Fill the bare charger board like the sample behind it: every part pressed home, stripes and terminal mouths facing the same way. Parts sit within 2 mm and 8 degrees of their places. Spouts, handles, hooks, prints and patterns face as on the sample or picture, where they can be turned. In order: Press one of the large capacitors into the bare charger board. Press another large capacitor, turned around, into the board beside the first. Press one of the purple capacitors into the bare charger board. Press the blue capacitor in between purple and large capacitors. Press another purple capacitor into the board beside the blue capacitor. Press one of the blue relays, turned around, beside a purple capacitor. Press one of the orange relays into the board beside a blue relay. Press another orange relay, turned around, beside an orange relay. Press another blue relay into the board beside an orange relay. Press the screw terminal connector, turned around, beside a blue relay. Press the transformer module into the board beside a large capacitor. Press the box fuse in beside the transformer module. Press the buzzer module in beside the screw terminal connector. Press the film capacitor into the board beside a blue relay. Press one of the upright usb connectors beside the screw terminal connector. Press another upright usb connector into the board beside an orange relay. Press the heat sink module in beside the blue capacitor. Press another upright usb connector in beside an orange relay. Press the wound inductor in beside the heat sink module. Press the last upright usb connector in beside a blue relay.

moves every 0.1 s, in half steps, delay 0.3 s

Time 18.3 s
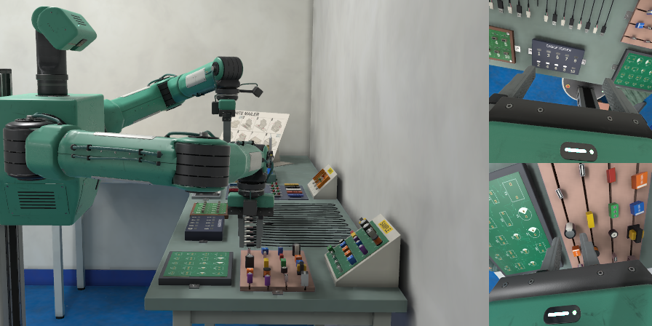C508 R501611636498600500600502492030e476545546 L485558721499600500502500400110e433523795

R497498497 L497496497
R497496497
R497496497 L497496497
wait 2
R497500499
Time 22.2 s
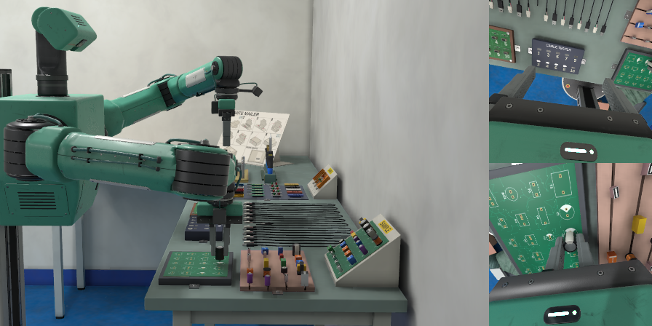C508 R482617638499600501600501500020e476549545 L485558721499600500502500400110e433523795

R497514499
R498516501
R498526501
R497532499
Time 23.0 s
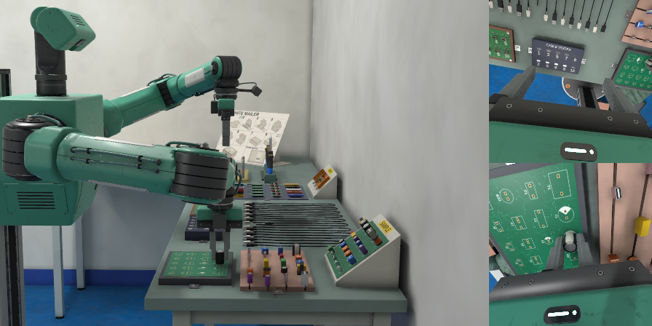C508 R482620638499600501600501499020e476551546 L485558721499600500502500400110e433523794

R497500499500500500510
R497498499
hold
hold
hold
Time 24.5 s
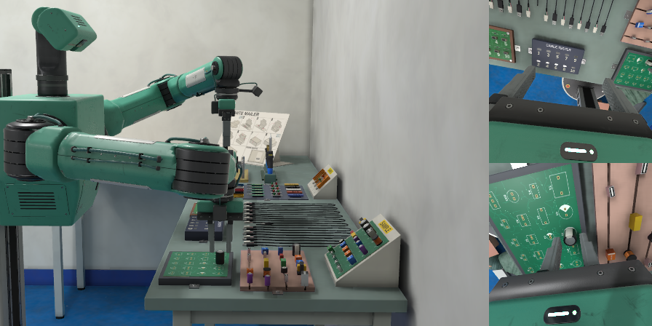C508 R483611639499600501600501495030e476545546 L485558721499600500502500400110e433524794

R553496523499592498500e513496536
R549498522499592498500
R546498521501592497500
R544500520501592497500
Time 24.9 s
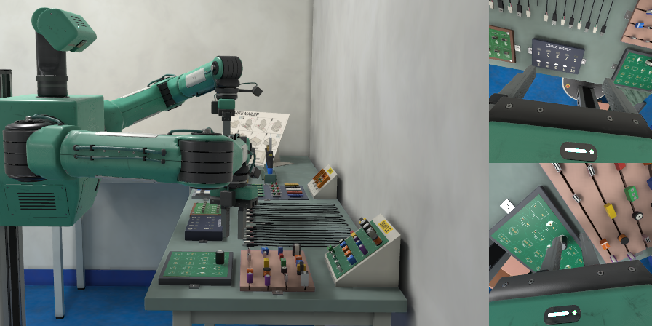C508 R492607643499600500587501450030e478544551 L485558721499600500502500400110e433524794

R544498520499592498500e510502532
R541498518499590498500e510500532
R541498518501590497500e508500533
R541498518501592497500e508502533
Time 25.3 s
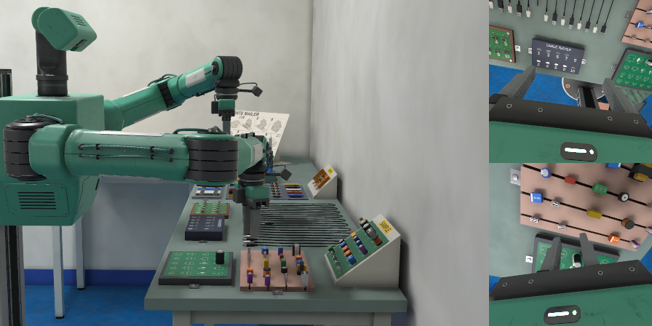C508 R503607649499600500534501406030e481545558 L485558721499600500502500400110e433523795

R544498520501592497500e509502537
R544498520502590499500e510504539
R544498520500590500500e507504542
R547500523499592498500e508504546
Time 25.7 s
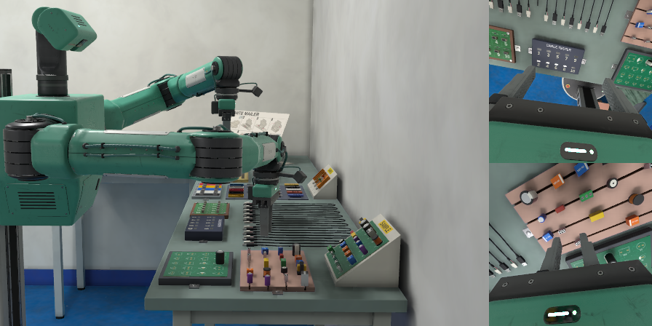C508 R512607653499600500467499406030e482544565 L485558721499600500502500400110e433523795

R551504524501590497500e507506550
R548516520501584497500
R543528518499574498500
R526532511499548498500
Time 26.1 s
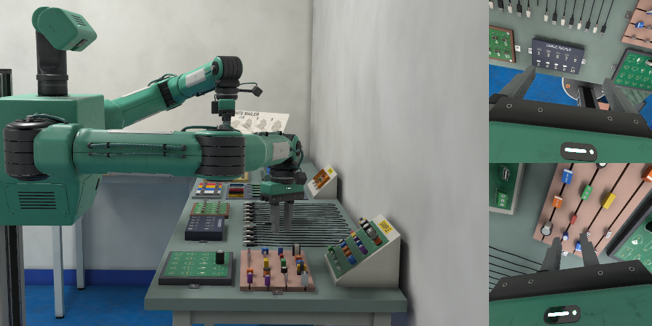C508 R524607659498600500410498456030e484545576 L485558721499600500502500400110e433523795

R510528505501520497500
R500516500501504497500
hold
hold
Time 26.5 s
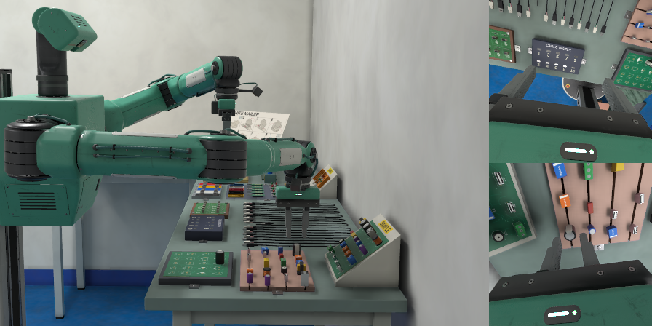C508 R532613663498600500400498499030e485548583 L485558721499600500502500400110e433523794

hold
R497508497500498500500
R495518497
R497524497500498500500
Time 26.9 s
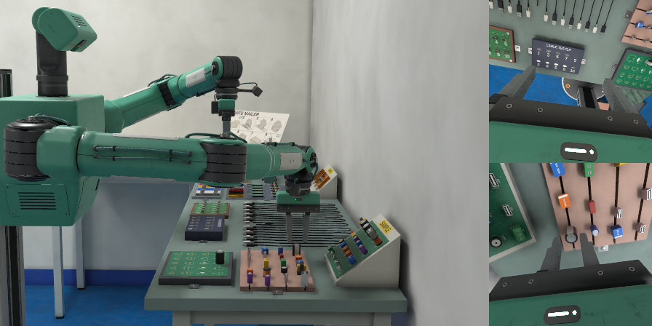C508 R532615663499600500400499501030e485550583 L485558721499600500502500400110e433523794

R497524499
R497520499
R497512499
R497504499
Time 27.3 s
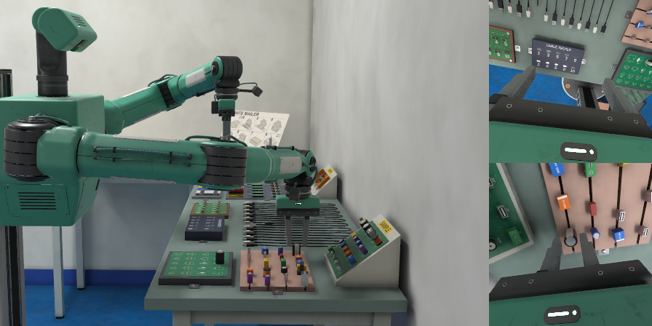C508 R532618663499600500400499500030e485552583 L485558721499600500502500400110e433523794

hold
R497498499502500499470
hold
hold
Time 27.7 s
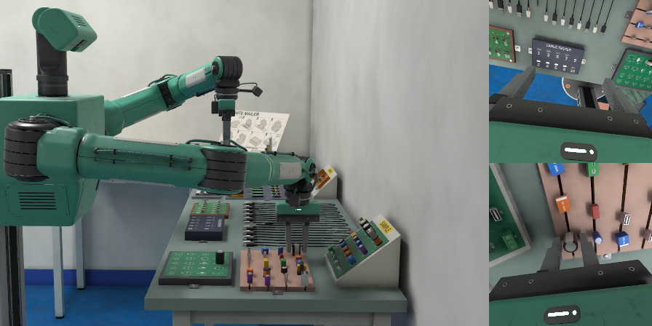C508 R531622663499600500400499499030e484554583 L485558721499600500502500400110e433523794

hold
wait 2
R497484497e501488502
R495466497500494500500
R484448495500468500500
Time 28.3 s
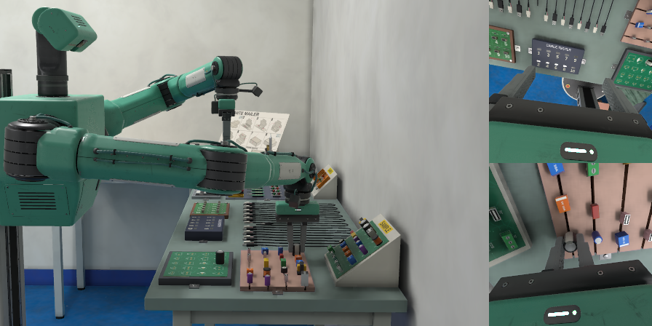C508 R531622664499600501400499499020e484554583 L485558721499600500502500400110e433523794

R470446491500438500500
R455456485500420500500e499478469
R447470483499410503500e498482467 Le501496497
R444486482499408503500e496492468
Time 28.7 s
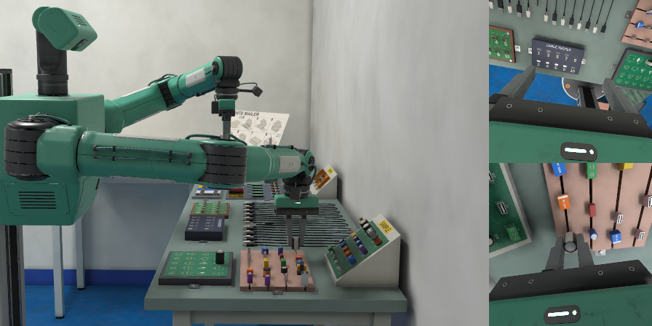C508 R529614663499600501402499483020e484548579 L485558721499600500502500400110e433523795

R447496483499408503500e497498470
R447496485501404502500e495498472
R447500485501404502500e494500475
R449498485501404502500
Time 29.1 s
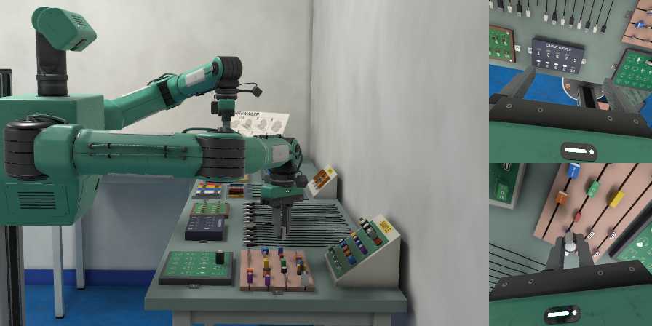C508 R518609659499600500434500425020e484545571 L485558721499600500502500400110e433523794

R451498484499408503500
R449500485498406501500
R449498485500404500500e495498477
R449498485501406502500e495494478
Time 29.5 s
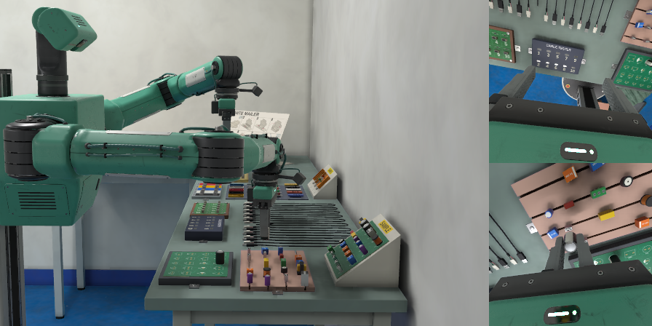C508 R508609656499600500500500400020e483545565 L485558721499600500502500400110e433523795

R447498483501406502500
R445502484501406502500
R442506483499406503500
R442516483499412503500
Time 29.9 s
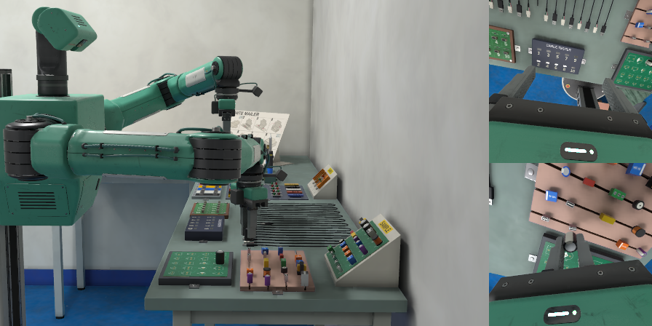C508 R497609653499600500565501424020e481545560 L485558721499600500502500400110e433523795

R447526485501422502500e495510485
R465532490500448500500
R486528494500478500500
R495518497
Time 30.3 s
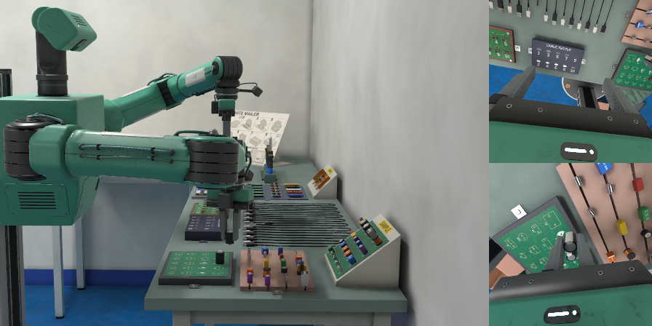C508 R485611649498600500598502482020e480547556 L485558721499600500502500400110e433523795

hold
hold
R497498499
hold
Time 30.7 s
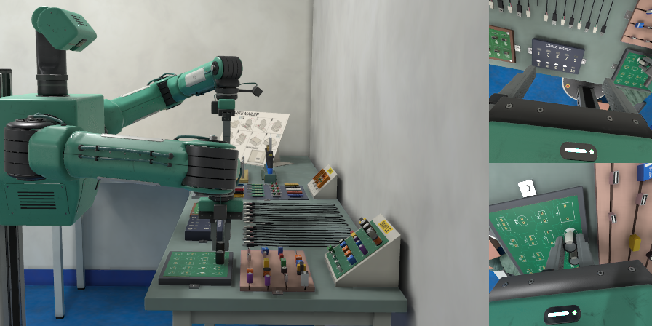C508 R482616648498600500600502499020e480549556 L485558721499600500502500400110e433523795

R497502499500506500500
R497508497500510500500
R499508496502508499500
R499506496
R497510499
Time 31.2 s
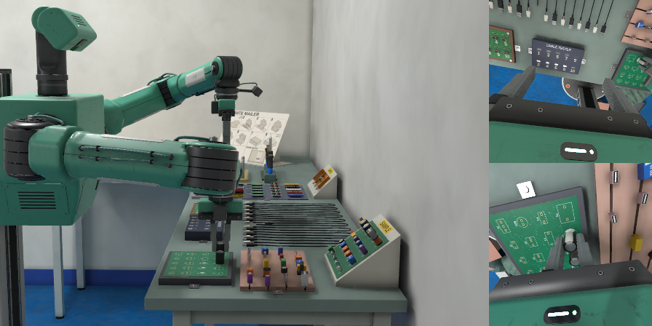C508 R482618648498600500600502495020e480549556 L485558721499600500502500400110e433523795

R496516501
R496524501
R497528499
R497524497
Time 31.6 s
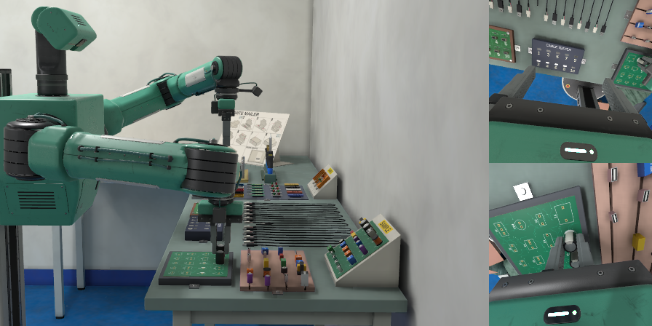C508 R482619648499600500600501493020e480550555 L485557721499600500502500400110e433522795

hold
hold
hold
R497510499
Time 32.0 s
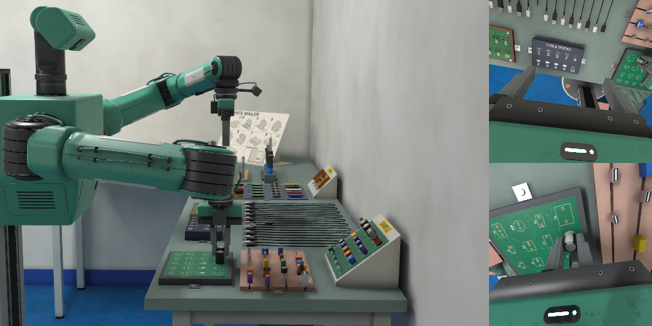C508 R482619648499600501600501494020e480551555 L485558721499600500502500400110e433523794

R497500499500500500510
R497496499
hold
L495496497
hold
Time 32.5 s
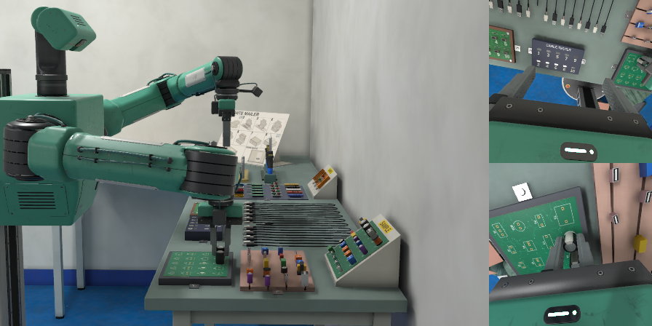C508 R482620648499600501600501494030e480551555 L485558721499600500502500400110e433523794

hold
hold
R497482499
R497464497
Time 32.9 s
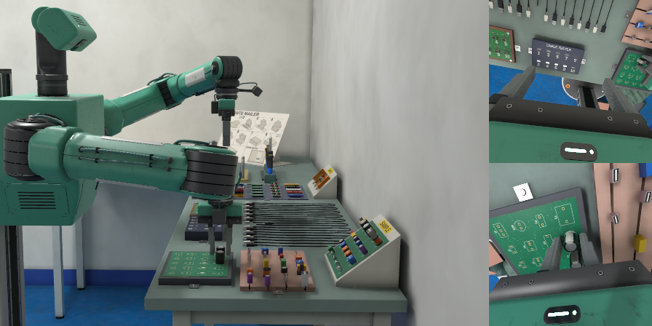C508 R482619648499600501600501494030e480551555 L485558721499600500502500400110e433523795

R501450491
R507446481500500500491e497466482
R519458452500498500500
R532480421
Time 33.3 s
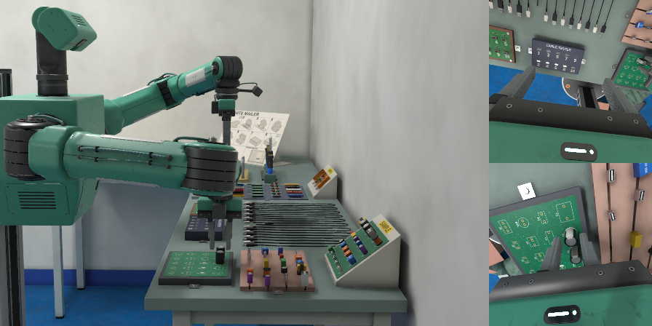C508 R482613648499600501600501494030e480547554 L485558721499600500502500400110e433523795

R539494404500496500500
R540498401
R540500401498496501500e458498427
R539504404498494501500e459498435 Le504504499
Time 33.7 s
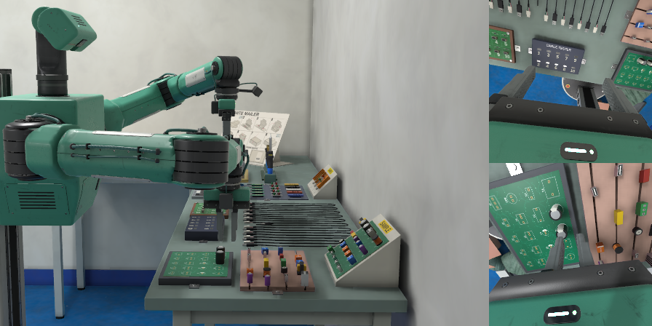C508 R488607636499600501600501495021e476544545 L485558721499600500502500400110e433523794

R533522416e465508450
R526540435498498501500e475518466
R516540464
R504534486
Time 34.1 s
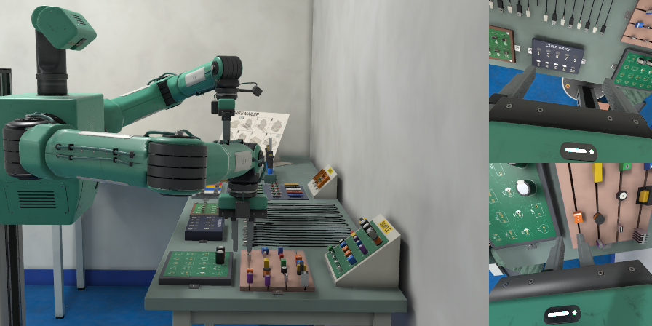C508 R497608615499600501600501499021e467543529 L485558721499600500502500400110e433522795

R499518498
R497504499
hold
hold
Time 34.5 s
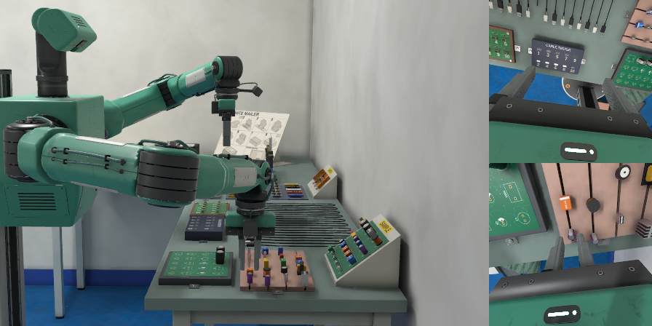C508 R500617609499600500600501499021e463547524 L485558721499600500502500400110e433523794

R500510500
R500522500
R500524500
R500518500
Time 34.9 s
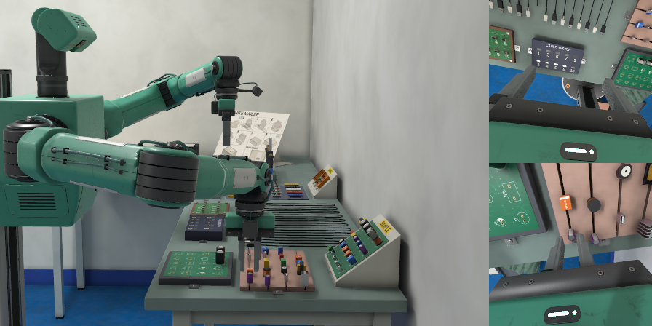C508 R500618608499600500600501499021e463548524 L485558721499600500502500400110e433523794

R498510501
hold
hold
R497498499502500499479
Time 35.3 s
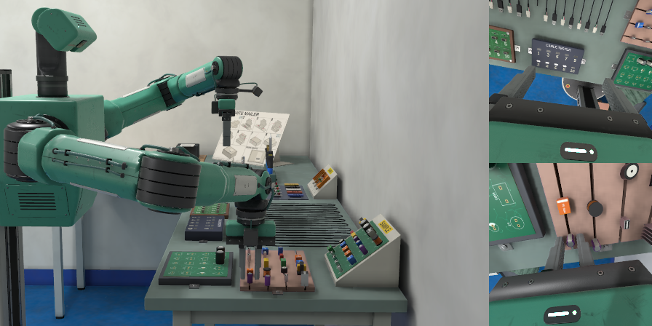C508 R501622609499600500600501499021e463550524 L485558721499600500502500400110e433523794

hold
hold
hold
hold
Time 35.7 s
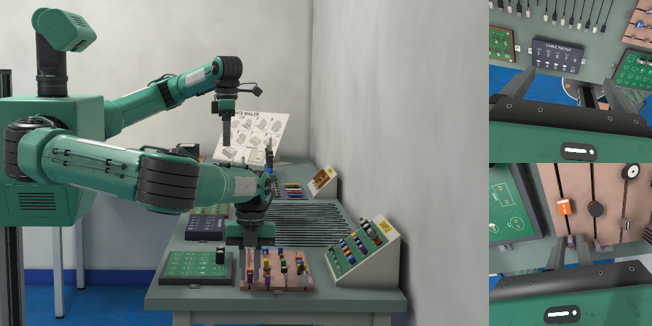C508 R501622609499600501600501499011e463550524 L485558721499600500502500400110e433523794

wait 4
R498500501
hold
hold
hold
R498486501
R494472502
R471466509
R446470521500498500500
R424482530e504492505
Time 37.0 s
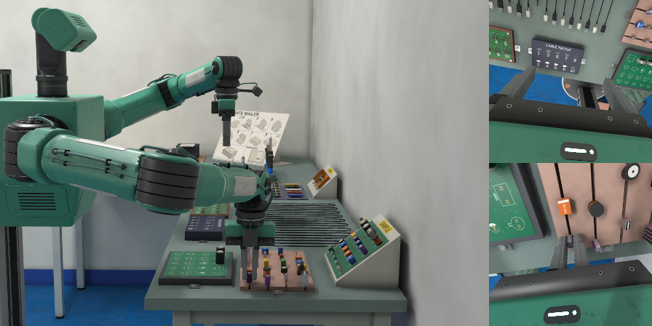C508 R500620609499600501600501499011e463549524 L485558721499600500502500400110e433523794

R410494534500498500500e506494506
R410500534
R421502529501498502500
R446506521
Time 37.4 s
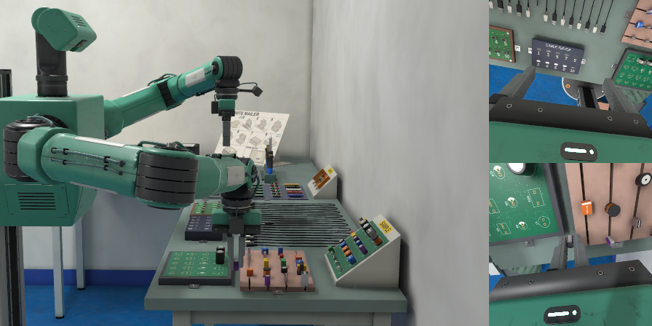C508 R488615614499600500600501500011e463547524 L485557721499600500502500400110e433523795

R468512512
R487508504
R496502499
hold
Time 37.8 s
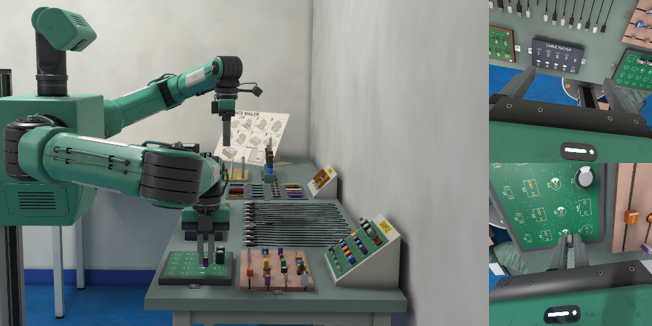C508 R473616619499600500600501501011e465549527 L485558721499600500502500400110e433523794

hold
R499502498500498500500
R501506496499498498500
R501508496
R499508496
